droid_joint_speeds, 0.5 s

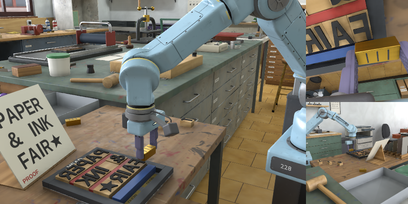R joints 20 44 -14 84 -4 63 28, 574 -281 66, 0 1 -100, -99 -12 0, 49. Torso joints 489. Base. Camera 1044 132 388, -74 -60 -30, -63 78 0

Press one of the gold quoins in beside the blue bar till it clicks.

[-0.18, 0.11, 0.03, -0.17, -0.02, 0.06, 0.11, 0.43, 0.000, 0.000, 0.000, 0.000]
